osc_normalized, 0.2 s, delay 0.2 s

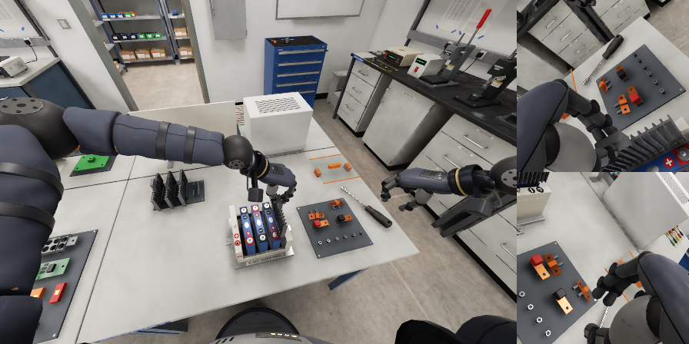R 390 -400 243, 0 0 -100, 82 57 0, 27, tips 15 26 124, 24 68 125, 6 68 125, -10 40 66, -21 39 60. L 430 -85 225, 1 -3 -100, -18 98 -3, 7, tips 15 -34 124, 23 -55 126, 7 -56 125, -10 -43 56, -22 -42 50. Base. Camera 129 -4 677, 67 -4 -74, -5 -100 0

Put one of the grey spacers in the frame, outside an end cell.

[0.000, 0.000, 0.000, 0.000, 0.000, 0.000, 0.42, 0.000, 0.000, 0.000, 0.000, 0.000, 0.000, 0.000, 0.000, 0.000, 0.000, 0.000, 0.000, 0.000, 0.000, 0.000, 0.001, -0.006, -0.026, 0.000, 0.010, 0.010, 1.00, 0.000, 0.000, 0.000, 0.000, 0.000, 0.000, 0.000, 0.000, 0.000, 0.000, 0.000, 0.000, 0.000, 0.000, 0.000, 0.000, 0.000, 0.000]
